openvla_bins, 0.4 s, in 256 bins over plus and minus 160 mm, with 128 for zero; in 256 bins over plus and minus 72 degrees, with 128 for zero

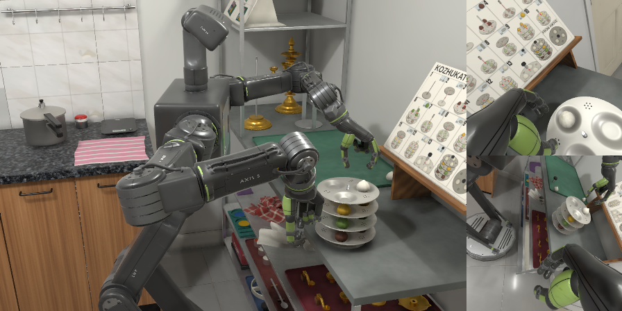R 128 172 1119, -7 98 17, 34 -13 93, 18, tips 15 31 124, 23 63 126, 6 63 125, -10 40 66, -21 39 60. L 359 25 1493, 2 97 26, -99 -1 12, 47, tips 14 -16 124, 24 -78 125, 7 -78 125, -10 -40 66, -21 -39 60. Base. Camera 800, -1 -93 -37

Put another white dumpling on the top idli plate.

128 128 128 128 128 128 46 128 128 128 128 128 128 128 128 128 128 128 128 128 128 128 110 118 200 129 102 119 126 128 128 128 128 128 128 128 128 128 128 128 128 128 128 128 128 128 128
